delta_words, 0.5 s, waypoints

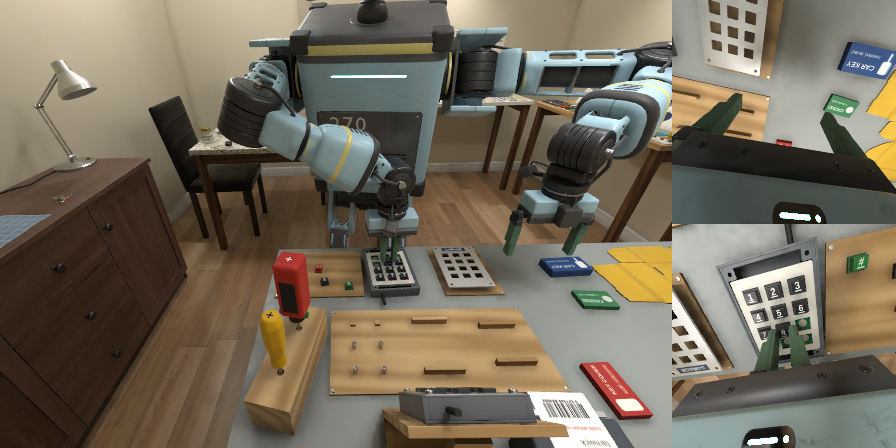R 115 468 591, 0 100 0, -100 0 -5, 15. L 400 383 495, -1 100 -1, 100 1 0, 110. Base. Camera 510, -1 53 85, 100 3 0

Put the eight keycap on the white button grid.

R left 1 down 2 away 1 tipaway 0 close 3 L right 0
